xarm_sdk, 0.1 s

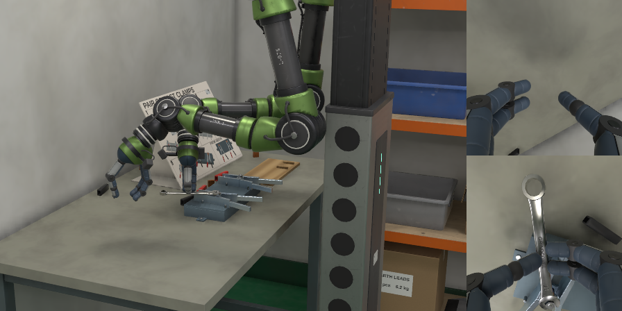R 347 66 863, -1 1 -100, 41 -91 -1, 4, tips 0 -11 129, 12 10 131, -12 10 131. L 412 295 928, 25 6 -97, 60 78 20, 34, tips 0 26 146, 12 -25 147, -12 -25 147. Base. Camera -558 1832 1549, 38 -88 -28, -92 -40 0
right.set_servo_cartesian([347.1, 65.8, 863.0, -179.2, 0.3, 24.2])
right.set_gripper_position(27)
right.move_thumb(0.0, -11.1, 128.7)
right.move_index(11.5, 9.9, 130.9)
right.move_middle(-11.5, 10.1, 131.0)
left.set_servo_cartesian([411.5, 295.4, 928.0, 168.2, 9.3, 140.4])
left.set_gripper_position(229)
left.move_thumb(0.0, 26.2, 145.8)
left.move_index(11.5, -24.9, 147.0)
left.move_middle(-11.5, -24.9, 146.5)
base.move(0.0, 0.0, 0.0)

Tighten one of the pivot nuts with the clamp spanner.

right.set_servo_cartesian([351.9, 52.8, 863.4, -179.2, 0.3, 14.2])
right.set_gripper_position(0)
right.move_thumb(0.0, 9.9, 110.7)
right.move_index(11.5, -8.1, 119.7)
right.move_middle(-11.5, -8.9, 116.1)
left.set_servo_cartesian([411.4, 295.3, 928.1, 168.1, 9.3, 140.4])
left.set_gripper_position(230)
left.move_thumb(0.0, 26.5, 145.7)
left.move_index(11.5, -24.6, 147.0)
left.move_middle(-11.5, -25.6, 146.9)
